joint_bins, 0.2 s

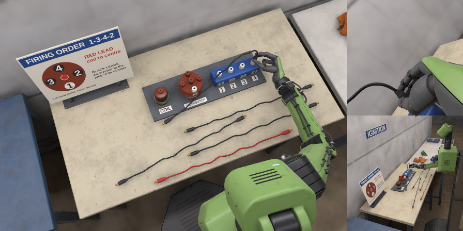R joints -2 41 59 31 129, 534 -473 108, 80 60 -5, 60 -80 2, 9, tips 14 35 123, 24 59 125, 4 59 125, -10 40 58. Torso joints 849. Base. Camera 140 136 1242, 28 -15 -95, -47 -88 0

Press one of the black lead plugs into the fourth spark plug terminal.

131 125 120 136 114 0 128 128 128 128 128 128 128 128 128 128 128 128 128 128 128 128
